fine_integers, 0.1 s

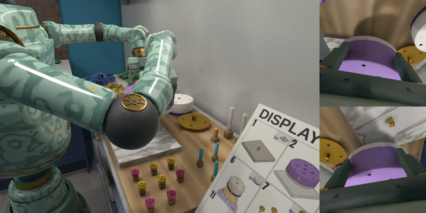R 448 -100 157, 2 36 -93, -100 4 -1, 92. L 456 91 155, -2 -36 -93, 100 -4 0, 92. Base. Camera 256 -721 431, 29 87 -40, 95 -32 -1
44766,-9988,15681,-19804,20540,3573,9165,45563,9089,15492,20710,19843,-3855,9155,0,0,0

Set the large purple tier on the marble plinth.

43557,-13869,15823,-19646,20529,3803,9100,44527,4414,15733,20628,19662,-3971,9100,26,-1,1
